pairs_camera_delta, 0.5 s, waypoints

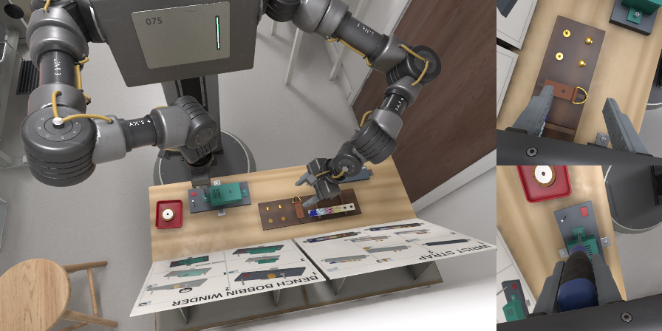R -128 39 903, -5 44 90, -13 -89 43, 29. L 169 85 981, -45 49 75, -26 -87 41, 60. Base. Camera 1002, 5 -44 -90

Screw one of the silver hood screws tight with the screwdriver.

R: position x=+0 y=+1 z=+2 rotation rx=-0.8 ry=+6.0 rz=+12.3 grip=-27 | L: position x=+0 y=+0 z=+0 | base forward=+0 left=+0 turn_left=+0.0
